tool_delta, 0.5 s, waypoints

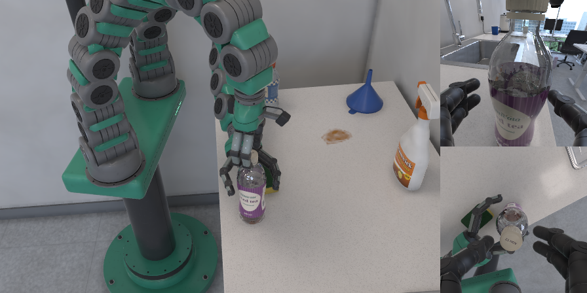R 26 640 693, 0 100 0, -41 0 -91, 52, tips 0 -35 145, 12 34 146, -12 34 146. L 30 753 700, 17 26 -95, -98 0 -17, 90, tips 0 54 145, 12 -53 147, -12 -53 146. Camera 861, -4 66 75, 100 6 0

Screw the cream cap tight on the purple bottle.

R500501434500500500501t500500500i500500500m500501500 L494501411500500500501t500501500i500500500m500499500
